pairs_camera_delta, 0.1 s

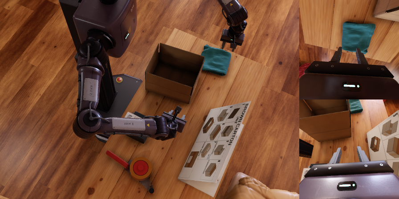R 132 74 1545, 30 -29 91, 91 38 -18, 50. L 421 -277 1744, -1 42 91, -96 -27 12, 45. Base. Camera 1624, 0 -42 -91

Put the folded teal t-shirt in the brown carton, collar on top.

R: position x=+1 y=+1 z=+0 rotation rx=+0.1 ry=-0.1 rz=+0.0 | L: position x=+2 y=+6 z=+10 grip=+2 | base forward=+0 left=+0 turn_left=+0.0
